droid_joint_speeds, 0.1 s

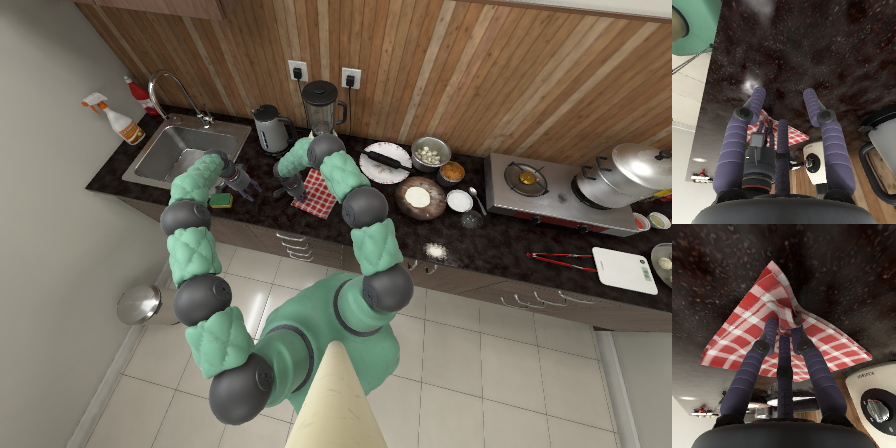R joints 4 62 16 69 -49 45 107, 604 -206 18, -3 -20 -98, 95 31 -10, 19. L joints -9 76 3 47 -9 58 -57, 692 -11 113, -4 -20 -98, 94 31 -10, 50. Torso joints 388. Camera 29 -33 976, 35 -22 -91, -54 -84 0

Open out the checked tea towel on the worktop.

[-0.01, -0.04, 0.00, 0.03, 0.01, 0.01, 0.00, 0.82, 0.00, 0.00, 0.00, 0.00, 0.00, 0.00, 0.00, 0.51, 0.000]
